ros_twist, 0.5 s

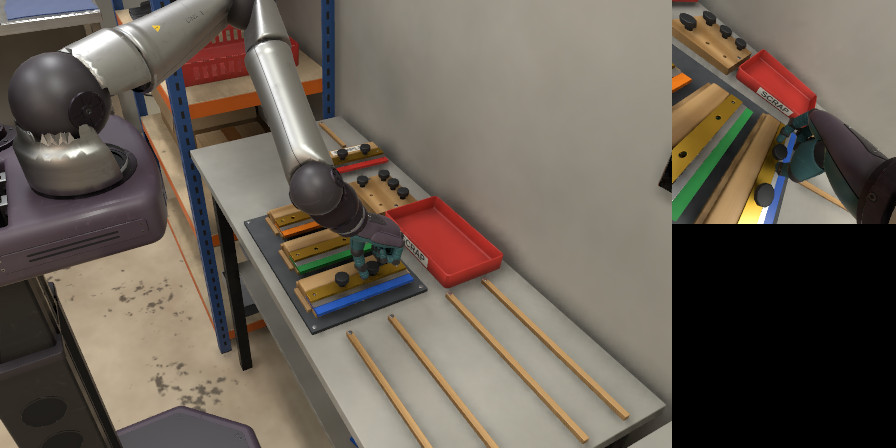R 465 -117 904, 0 0 -100, 100 0 0, 16, tips 7 25 125, 23 67 126, 6 45 69, -10 42 61, -22 40 56. Base. Camera 76 -731 1552, 36 71 -61, 89 -46 0

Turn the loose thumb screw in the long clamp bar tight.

twist: {linear: {x: 0.000, y: 0.000, z: 0.000}, angular: {x: 0.00, y: 0.00, z: 0.00}}
gripper: {position: 0.000}
thumb: {thumb_x: 0.018, thumb_y: 0.029, thumb_z: -0.002}
index: {index_x: -0.010, index_y: -0.030, index_z: -0.007}
middle: {middle_x: 0.000, middle_y: 0.000, middle_z: 0.000}
ring: {ring_x: 0.000, ring_y: 0.000, ring_z: 0.000}
little: {little_x: 0.000, little_y: 0.000, little_z: 0.000}
cmd_vel: {linear: {x: 0.000, y: 0.000}, angular: {z: 0.000}}
